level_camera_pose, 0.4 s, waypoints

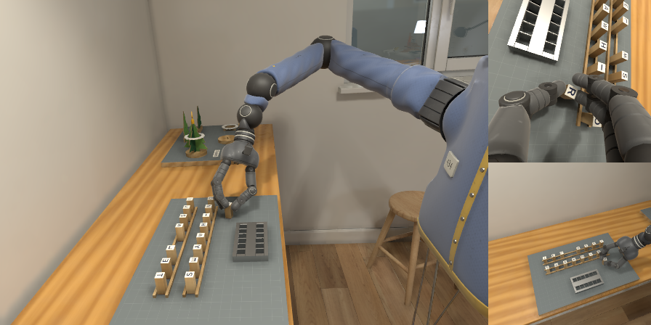R -70 473 893, -27 78 -57, -93 -36 -6, 9, tips 0 -17 177, 15 13 177, -15 17 179. Base. Camera 543, -2 37 93, 100 6 0
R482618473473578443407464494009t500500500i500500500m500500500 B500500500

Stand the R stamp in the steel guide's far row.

R486608467473578443407464494000t500502498m500495498
